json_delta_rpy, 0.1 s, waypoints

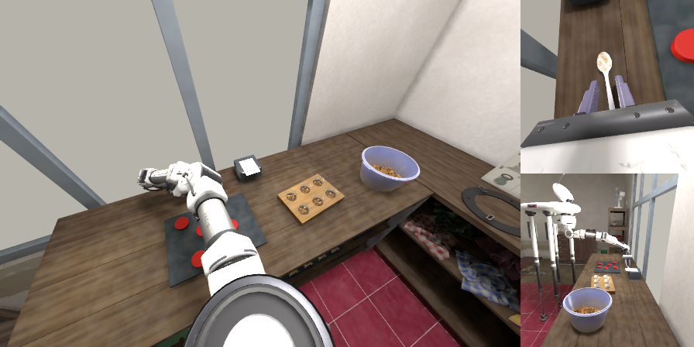R 806 305 789, 34 -60 -73, -86 -50 1, 30. Base. Head -1 45. Camera 251 -1 1456, 70 -1 -71, -1 -100 0

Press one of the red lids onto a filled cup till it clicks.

{"arm": {"position": {"x": -9.9, "y": -4.0, "z": 23.9}, "rotation": {"roll": 5.7, "pitch": 3.2, "yaw": 3.7}, "grip": 0.64}, "base": {"forward": -0.1, "left": 0.3, "turn_left": 0.0}, "head": {"pan": -0.2, "tilt": -0.4}}
